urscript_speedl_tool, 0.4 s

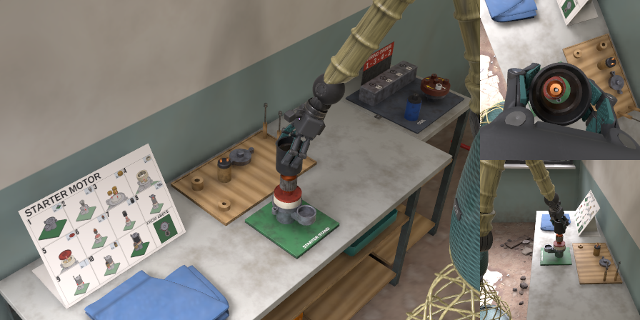R 135 1087 1404, -44 90 -6, -13 0 99, 78. Camera 1358, 0 62 78, 100 0 0

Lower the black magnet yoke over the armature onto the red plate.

speedl(in_tool([-0.047, 0.000, 0.093, 0.00, 0.00, 0.00]), a=5)
rq_move(105)
